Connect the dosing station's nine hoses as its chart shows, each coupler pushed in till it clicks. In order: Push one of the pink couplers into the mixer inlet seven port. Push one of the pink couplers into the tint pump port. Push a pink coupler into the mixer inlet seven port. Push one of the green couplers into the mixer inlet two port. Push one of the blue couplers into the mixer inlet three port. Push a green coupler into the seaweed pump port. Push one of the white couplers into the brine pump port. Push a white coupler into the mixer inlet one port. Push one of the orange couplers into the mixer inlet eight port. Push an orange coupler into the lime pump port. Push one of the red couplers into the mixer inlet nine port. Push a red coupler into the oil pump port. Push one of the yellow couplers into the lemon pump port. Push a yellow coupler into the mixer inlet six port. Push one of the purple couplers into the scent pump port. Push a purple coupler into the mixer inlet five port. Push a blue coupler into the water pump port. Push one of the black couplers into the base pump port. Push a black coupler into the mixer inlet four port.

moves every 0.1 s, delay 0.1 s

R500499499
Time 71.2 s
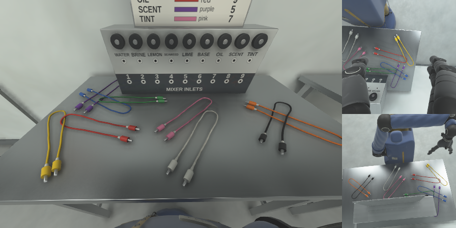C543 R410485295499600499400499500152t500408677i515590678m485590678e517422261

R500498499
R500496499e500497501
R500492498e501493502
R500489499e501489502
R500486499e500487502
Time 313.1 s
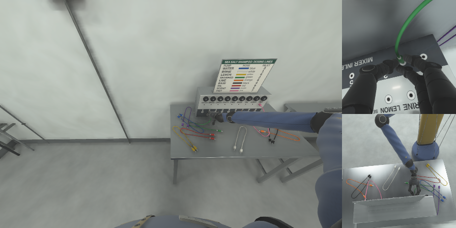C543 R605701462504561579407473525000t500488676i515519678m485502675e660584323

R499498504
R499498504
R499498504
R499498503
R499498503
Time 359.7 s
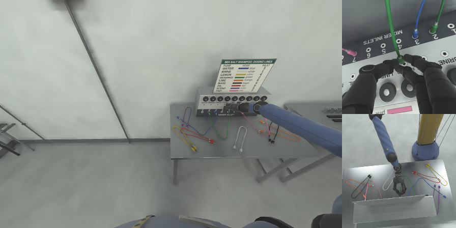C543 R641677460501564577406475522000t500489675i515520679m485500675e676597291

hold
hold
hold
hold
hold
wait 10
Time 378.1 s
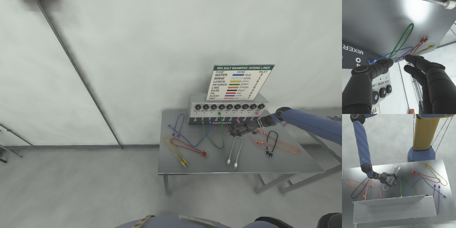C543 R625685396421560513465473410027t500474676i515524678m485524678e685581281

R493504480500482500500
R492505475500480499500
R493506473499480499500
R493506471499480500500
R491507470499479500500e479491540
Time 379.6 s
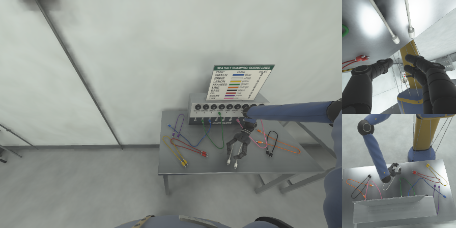C543 R615701351448560439559474424027t500474676i515524678m485524678e663568322

R498510497
R498503499500498500500
hold
R499498498
R499499498t500503500i500498500m500498500
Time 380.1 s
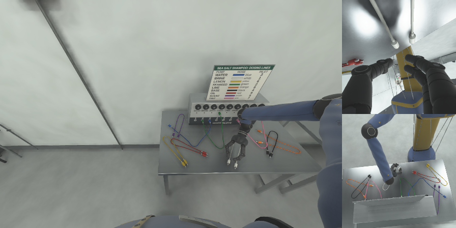C543 R615705350453560435565473428027t500474676i515524678m485524678e657570329

R499505499t500504499i500497499m500497499
R499512500501500499500t500502500i500498500m500498500
R498518500t500504499i500496499m500496499
R498521500t500499500i500501500m500501500
R498519500i500500501m500501501
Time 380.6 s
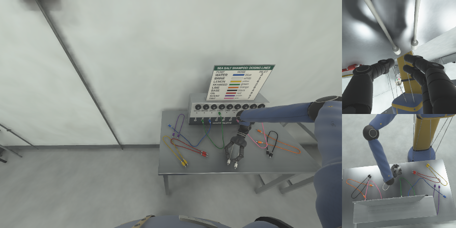C543 R615712351453560435564473428020t500478676i515521677m485521677e656574330

R499516499501499499500t500498501i500501501m500501501
R499511499
R499506498
Rt500502501i500496500m500495500
Rt500503501i500495500m500495500
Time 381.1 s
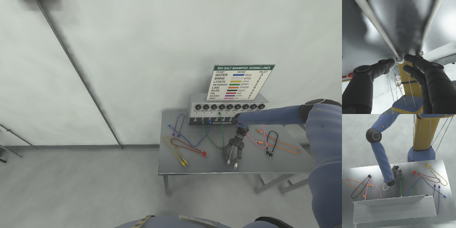C543 R615718352454561436565474429021t500478676i515522678m485522678e652579333

Rt500503501i500495500m500494500
Rt500504500i500494500m500494500
Rt500505500m500494500
Rt500505500i500494500m500494500
Rt500505500i500494500m500494500
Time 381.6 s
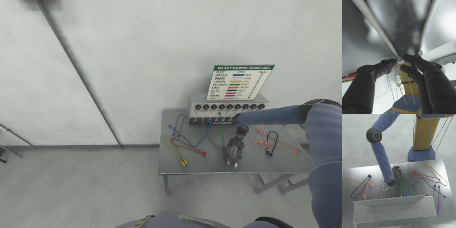C543 R616718352454561435565473429009t500484677i515519679m485513678e652579333

Rt500501500i500498499m500497500
Rt500509496i500490496m500493497
R499503497501500501500t500518491i500482493m500487493
Ri500484494m500489494
Rt500503499i500494499m500501501
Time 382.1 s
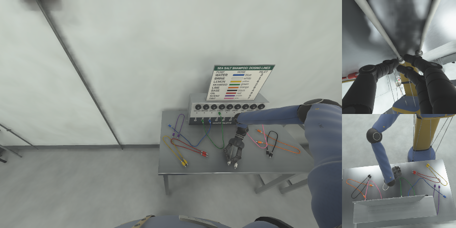C543 R615718352454561435565472429000t500489675i515520678m485502675e652579334

Rt500497502i500499500m500507504
Rt500506497i500491497m500500501
Rt500517491i500484494m500490495
Rt500525486i500478491m500483491
R500501497t500522488i500477491
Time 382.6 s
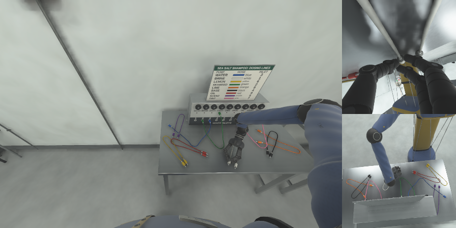C543 R615718352454561435565473429000t500490675i515521678m485502675e652579333

R500497497
R500492497m500489494
R500482498t500518490i500479492m500490495
R499475498t500513494i500483494m500494497
R498476499t500508497i500487496m500499499
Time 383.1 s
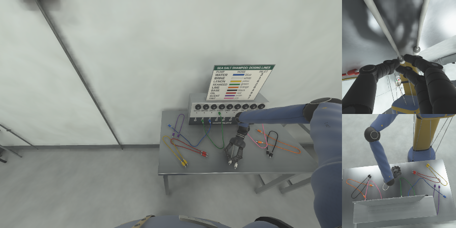C543 R615712351454561436565474429000t500491674i515521678m485501675e655574330

R498482498t500507497i500488496
R498490499
R499496499m500498499
hold
hold
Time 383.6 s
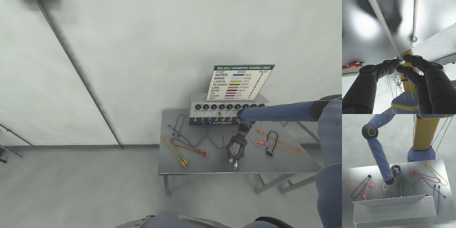C543 R615708351454561436565474429000t500490675i515521678m485502675e657572329

R496493503500504500500
R492486507500509500500
R489480511500514500500
R486476515500518500500t500509496i500487496m500497499
R486474516500520500500
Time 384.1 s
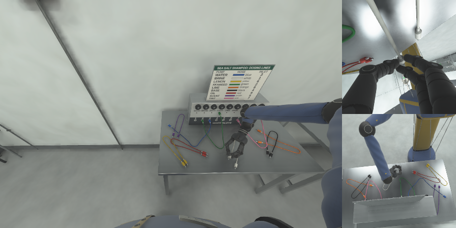C543 R612702356445561443553473420000t500490675i515521678m485502675e662571324

R486476517500520500500t500512494i500485495m500495497
R486478517501520500500t500515493i500483494m500493496
R486480517501520501500t500517492i500481493m500491496
R487482517501520501500t500519490i500479492m500490495
R488484517500520500500t500521489i500476491m500488494
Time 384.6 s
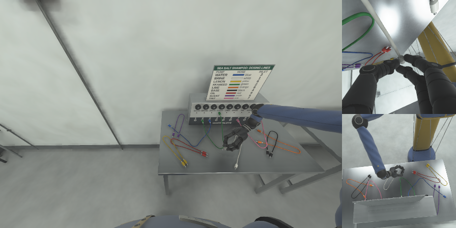C543 R604690366429561466521473406000t500491675i515521678m485501675e676571304

R488485517501520500500
R488487517501521501500m500488494
R488488516501521501500
R488488516501520500500
R488489517501520500500e510499475
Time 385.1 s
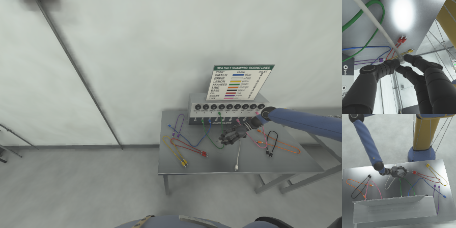C543 R598684377422562493487473405000t500491675i515521678m485500675e684573287

R488490517501521501500
R488491516501521501500
R489492515501520500500
R489492516501520500500
R489493516501520500500
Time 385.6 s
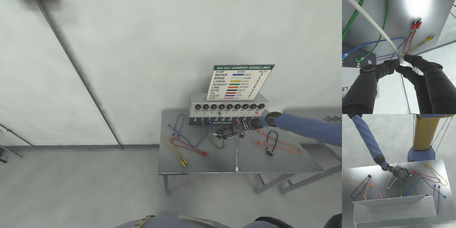C543 R593679387425562521454473416000t500491675i515521678m485500675e689573275

R489495516501520500500
R489496515501520500500
R490497515501520500500
R490498515501520500500
R489499514501520500500
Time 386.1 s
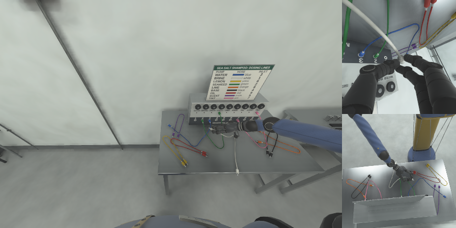C543 R588677397437562547427473437000t500491675i515521678m485500675e690574271

R490500514501520500500
R490501514500520500500e495507511
R490503514500520499500
R491503515501520499500
R491504515501520499500
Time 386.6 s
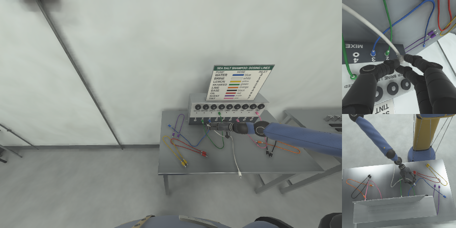C543 R585679407458562566409473468000t500491675i515521678m485500675e688578276

R492502517500520499500
R492501519500520500500
R493500521501520499500
R494498524500520499500
R496495527500518499500
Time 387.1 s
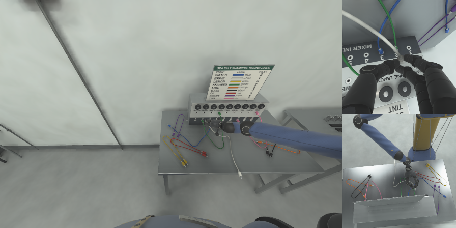C543 R582680419487562577404473505000t500491675i515521678m485500675e680589290

R499492529500515499500e483507530
R500492523500511499500
R500493515500507499500i500475490
R500496505500504499500t500519491i500477491m500490495
Rt500516492i500479492m500492496
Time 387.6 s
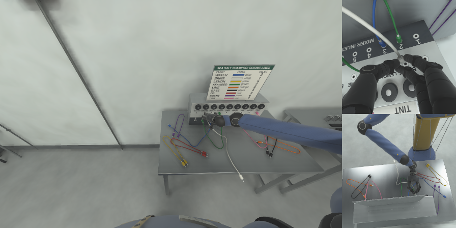C543 R583677429500562578406473522000t500491675i515521678m485500675e675591299

R498498499t500511495i500483494m500496498
Rt500507497i500487496m500499500
Rm500498499
hold
R499498500
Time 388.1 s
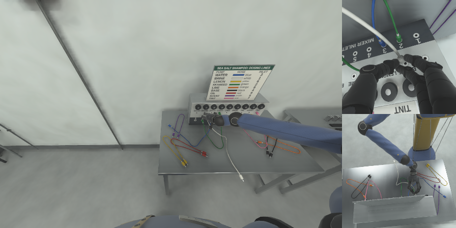C543 R583677430501562578406474523000t500490675i515521679m485501675e674592300

R499499500
hold
hold
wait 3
R498498500
R497497502
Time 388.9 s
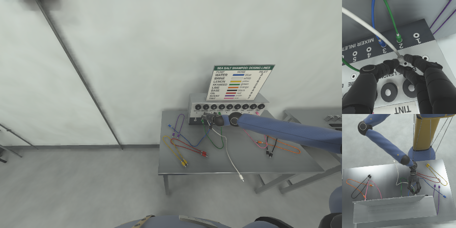C543 R583677430501562578406474523000t500490676i515521679m485501675e674592301

R496496503499501500500
R496496503
R496496504
R497497504499500500500
R497497504
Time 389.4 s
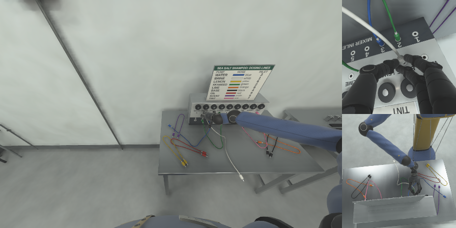C543 R582677433502563577406474524000t500490676i515520679m485501675e672592303

R497498504
R498498504
R499498504
R499498503
R499498503
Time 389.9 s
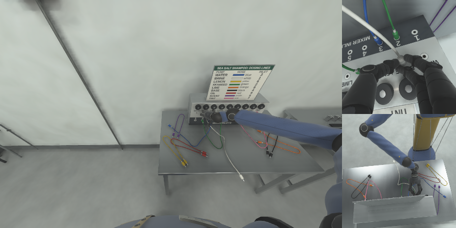C543 R581677435502564577406474524000t500490676i515520679m485501675e671592305

R499498503
R499498504t500509496
R499498504t500512495i500485495m500495498
R499498504t500515493i500483494m500493497
R499498504t500517492i500481493m500491496
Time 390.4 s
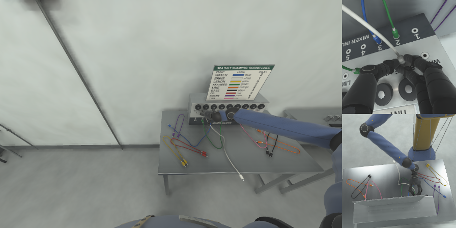C543 R581677437502564577406474524000t500490676i515520679m485501675e670593306

R498498503t500519490i500479492m500490495
R498498503t500521488i500477490m500488493
Rt500523488i500476490m500488493
hold
R499498502t500522488
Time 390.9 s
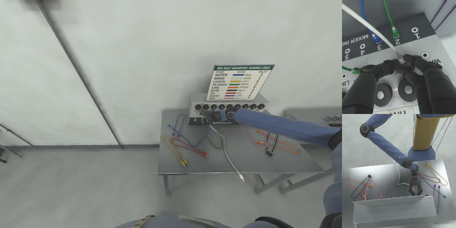C543 R581677438502564577406474524000t500491675i515520678m485499675e670593307

hold
hold
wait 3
R499499502t500513494i500486495m500493497
R499500502t500501500i500499500m500499500
R500501501t500499500i500501500m500501500
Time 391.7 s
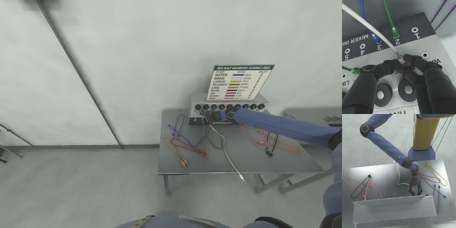C543 R581677438502564577406474524000t500491675i515520678m485500675e670593307

Rt500498500i500502500m500503500
R499500498t500497500i500503500m500504500
R497500495501501500500t500492500i500506499m500512501
R496499493502501500500t500489501i500507499m500516502
R496498494503501500500t500489501i500503500m500515502
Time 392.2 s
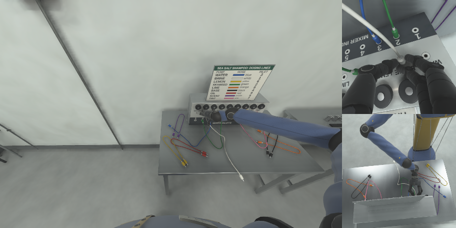C543 R582677437502564577407474524006t500486676i515524679m485505675e670593306

R496498494t500495501i500498500m500513502
R496499494502500500500i500494500m500506501
R497499495502500500500i500494500
hold
R499499498
